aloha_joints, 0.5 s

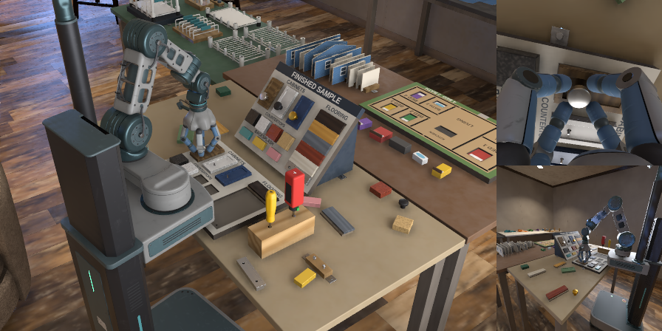R joints -91 82 18 126 0 36 52, 366 212 53, 0 0 -100, 73 -68 0, 34, tips 0 -27 157, 26 0 157, 0 27 158, -27 0 158. Torso joints 576. Base. Camera -657 -1077 1137, 57 59 -58, 71 -70 -1
[-1.587, 1.435, 0.316, 2.203, 0.003, 0.622, 0.900, 0.21, 0.000, -0.027, 0.157, 0.026, 0.000, 0.157, 0.000, 0.027, 0.158, -0.027, 0.000, 0.158, 0.576, 0.000, 0.000, 0.000]

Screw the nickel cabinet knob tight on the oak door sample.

[-1.581, 1.433, 0.315, 2.201, -0.002, 0.630, -0.301, 0.21, 0.000, -0.027, 0.157, 0.026, 0.000, 0.157, 0.000, 0.026, 0.158, -0.027, 0.000, 0.157, 0.576, 0.000, 0.000, 0.000]
